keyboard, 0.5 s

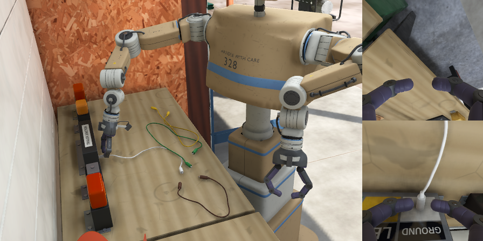R -350 789 1208, -27 94 -21, 36 -10 -93, 22, tips 0 -20 130, 0 19 130. L 252 715 824, -10 95 -29, 95 0 -31, 24, tips 0 21 130, 0 -20 131. Base. Camera 1631, -3 48 88, 100 6 0

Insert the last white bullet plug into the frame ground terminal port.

R> d66 r29 s3 i2 q19 z2 L> x1
